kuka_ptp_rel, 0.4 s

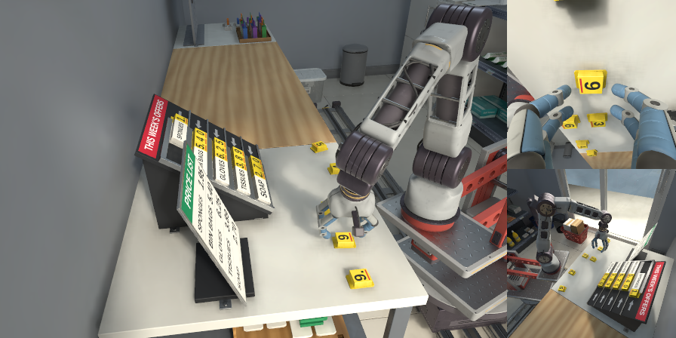R joints -18 16 103 -14 76 51, 752 84 34, -16 -29 -94, 88 -47 0, 59, tips 18 -37 147, 18 38 147, -18 37 147, -18 -37 146. Torso joints 158. Base. Camera 1222 575 629, -38 -75 -55, -88 47 -4

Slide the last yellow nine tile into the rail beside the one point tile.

PTP_REL {A1 0.01, A2 0.29, A3 0.51, A4 -0.05, A5 -0.78, A6 0.18}
GRIP(26.2)
SET_thumb({thumb_x 0.0, thumb_y 13.9, thumb_z 0.1})
SET_index({index_x 0.0, index_y -14.4, index_z 0.1})
SET_middle({middle_x 0.0, middle_y -13.8, middle_z 0.1})
SET_ring({ring_x 0.0, ring_y 13.8, ring_z 0.1})
